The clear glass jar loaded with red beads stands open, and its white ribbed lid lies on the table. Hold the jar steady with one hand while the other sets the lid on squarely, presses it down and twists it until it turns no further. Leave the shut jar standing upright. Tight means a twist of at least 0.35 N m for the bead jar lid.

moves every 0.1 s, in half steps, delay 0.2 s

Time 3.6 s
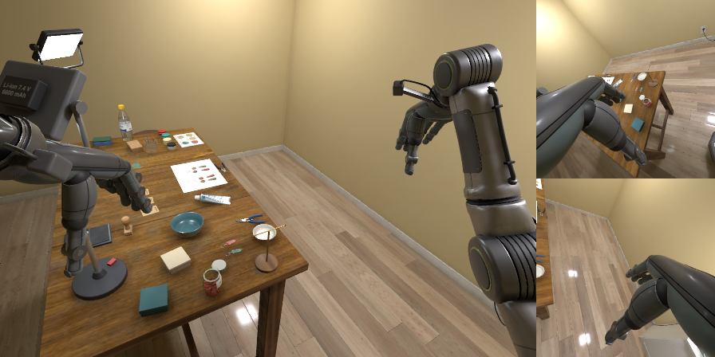C531 R590570404500600500528500596114t518487647i525624648m505625649r485625645l467623622e604578326 L448570330500600500472500404114t518513647i525376648m505376649r485375645l467377622e404576259

R503474495e497476501 L502474496e497476505
R503462495e499464502 L502460496e496464507
R502452496e496450498 L502450496e498454504
R502440496e492434489 L502438496e504440500
R502430496e488420483 L502430496e511434496
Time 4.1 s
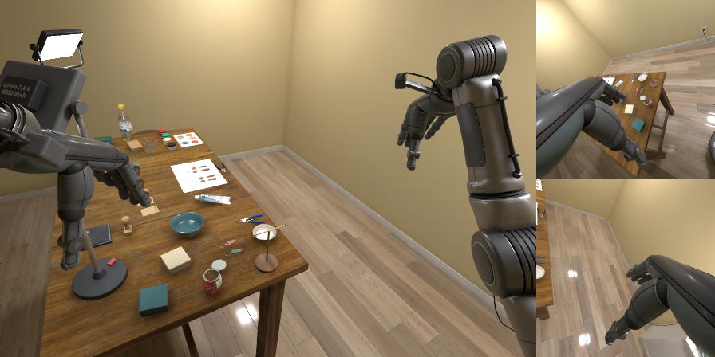C531 R590566404500600500528500596114t518487647i525624648m505625649r485625645l467623622e604575326 L448566330500600500472500404114t518513647i525376648m505376649r485375645l467377622e404573258

R503430495e490420484 L503430495e508432497
R503434495e493430492 L503434495e504438502
R503440495e496440498 L502440496e498442504
R502442496e496440498 L503440499e500442504
R502444496e497446501 L503444499e497446505
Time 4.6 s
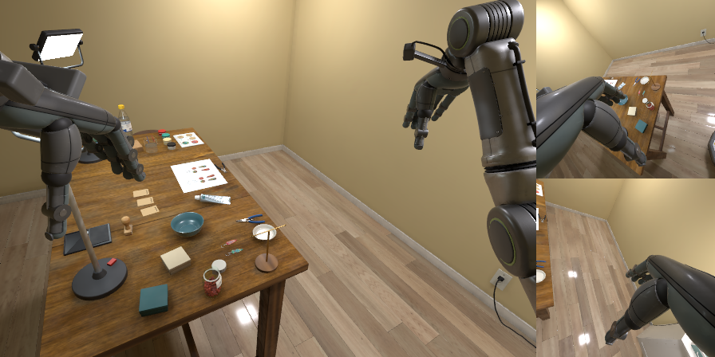C531 R590553404500600500528500596114t518487647i525624648m505625649r485625645l467623622e603561324 L448553330500600500471500404114t518513647i525376648m505376649r485375645l467377622e405560257

R502442496e496442498 L502442496e498444504
R501440494e496440498 L503440495e498444504
R503442495e497444501 L503440495e497444505
R503442495e497442501 L502440496e497444505
R503442495e496440498 L502440496e497444505
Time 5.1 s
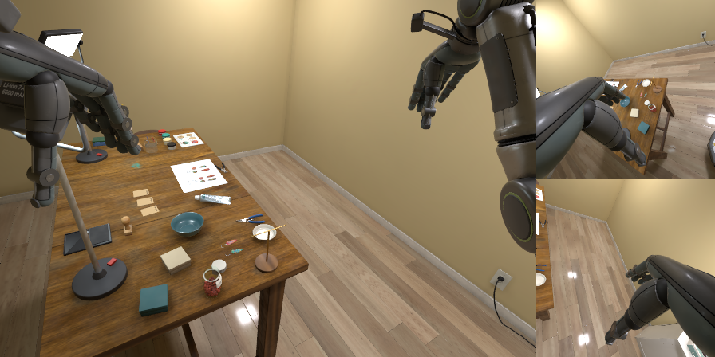C531 R590541404500600500528500596114t518487647i525624648m505625649r485625645l467623622e603550324 L448542330500600500472500404114t518513647i525376648m505376649r485375645l467377622e405549257

R502442496e495438496 L502440496e500442504
R503440495e495438496 L502440496e500442504
R503440495e496442498 L502440496e498444504
R503440495e496440498 L502440496e498442504
R503442495e496440498 L502440496e498444504
